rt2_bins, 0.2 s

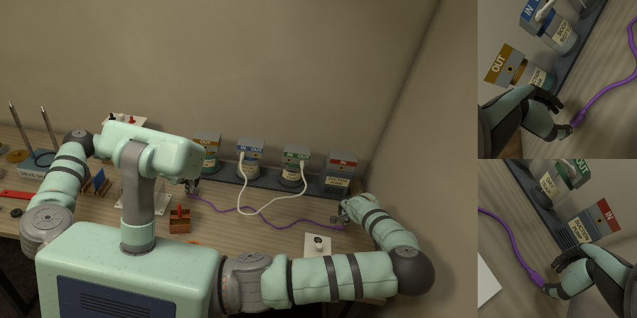R 540 -502 46, 7 -14 -99, 99 13 5, 29, tips 13 18 105, 20 60 105, 5 61 105. L 554 42 44, 7 13 -99, -98 21 -5, 30, tips 12 -18 104, 20 -60 105, 6 -60 105. Base. Camera -234 -238 850, 77 11 -62, 20 -98 7

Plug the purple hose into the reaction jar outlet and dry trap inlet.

0 127 137 115 125 127 128 180 128 130 128 128 127 128 128 127 128 127 119 115 132 127 130 176 128 126 128 128 128 128 128 129 128 128 128 128
